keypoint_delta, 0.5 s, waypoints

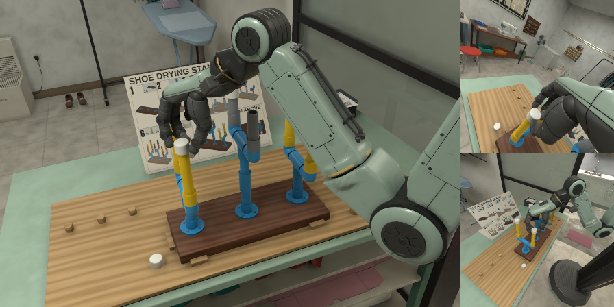R -107 383 621, -16 99 -3, -77 -10 62, 21, tips 16 37 147, 31 85 151, 5 69 147, -13 50 71. Base. Camera 695, -3 55 83, 100 6 0

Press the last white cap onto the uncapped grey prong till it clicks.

R463471486519502487491499522t503488502i500502499m503518503r500499508 B500500500
